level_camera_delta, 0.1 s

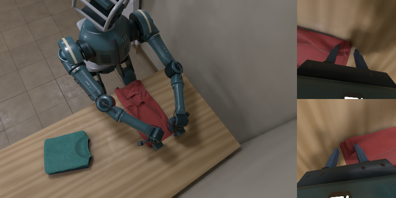R 120 1186 282, -1 100 3, -55 -3 84, 50. L 247 1185 362, -2 100 3, 55 4 -83, 48. Base. Camera 2010, 7 90 43, 100 -8 0

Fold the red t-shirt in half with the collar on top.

R500506500500500500501 L500506499500500500500 B500500500
